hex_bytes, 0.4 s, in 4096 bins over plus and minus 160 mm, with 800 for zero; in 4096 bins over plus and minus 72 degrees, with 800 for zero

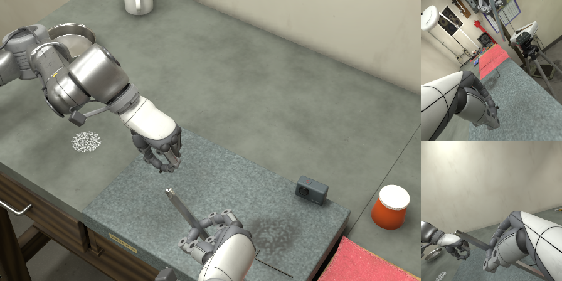R -5 808 577, -45 52 73, 76 -21 62, 0, tips 18 41 123, 19 62 124, 7 49 67, -11 46 60. L -77 941 818, 15 99 1, -86 13 50, 0, tips 19 -44 122, 20 -59 124, 7 -48 70, -11 -45 63. Camera 1092, 1 73 69, 100 -2 0

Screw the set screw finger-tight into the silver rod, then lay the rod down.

7FC7FF7FD800800800FFF800800800800800800800800800800800800AC56213FE9C056176CFFF800800800800800800800800800800800800
